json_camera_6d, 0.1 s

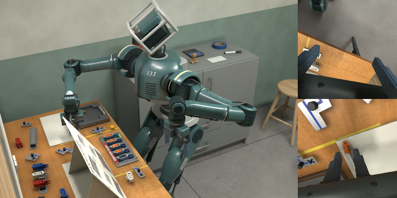R -391 165 1905, -5 75 66, -95 17 -26, 24. L 117 205 1562, 2 86 50, 62 38 -68, 110. Base. Camera 1942, -2 -86 -50
{"right": {"position": [-0.391, 0.165, 1.905], "rotation": [0.306, 0.642, -0.703, -0.951, 0.169, -0.259], "gripper": 0.024}, "left": {"position": [0.117, 0.205, 1.562], "rotation": [0.781, -0.330, 0.530, 0.624, 0.379, -0.683], "gripper": 0.110}, "base": [0.000, 0.000, 0.000]}

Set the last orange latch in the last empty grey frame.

{"right": {"position": [-0.391, 0.168, 1.908], "rotation": [0.305, 0.642, -0.704, -0.951, 0.168, -0.259], "gripper": 0.024}, "left": {"position": [0.117, 0.205, 1.562], "rotation": [0.781, -0.330, 0.530, 0.624, 0.379, -0.683], "gripper": 0.110}, "base": [0.000, 0.000, 0.000]}
